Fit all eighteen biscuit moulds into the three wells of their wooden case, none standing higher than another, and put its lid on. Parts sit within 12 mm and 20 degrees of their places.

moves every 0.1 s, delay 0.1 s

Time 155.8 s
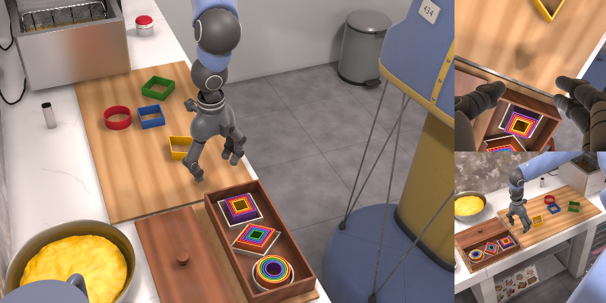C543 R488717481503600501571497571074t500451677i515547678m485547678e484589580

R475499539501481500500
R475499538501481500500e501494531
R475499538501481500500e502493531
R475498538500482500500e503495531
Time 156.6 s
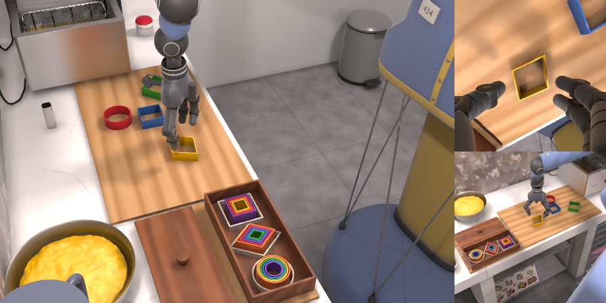C543 R466717514502600502523498597074t500451677i515547678m485547678e487585609

R475498538501482501500e501513532
R475499538501482500500e503510531
R475499538500481500500e505504528
R476500537500481500500e506501525
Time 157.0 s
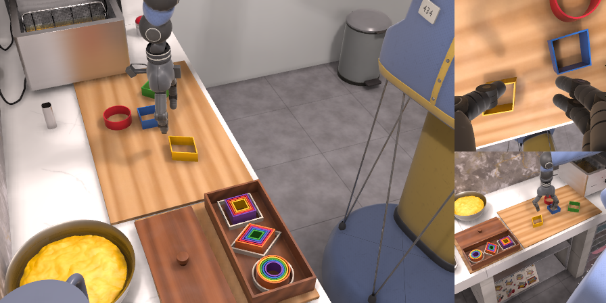C543 R455717531501600502495498600074t500451677i515547678m485547678e489588623

R477501536500482501500
R481506530501485501500e502512520
R485508523501488501500e499520517
R491510513500492500500
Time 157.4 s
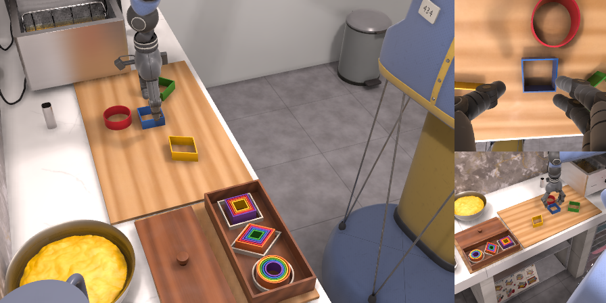C543 R446719544500600503473497596074t500451677i515547678m485547678e490591632

R497508506500495500500
R501503501
hold
hold
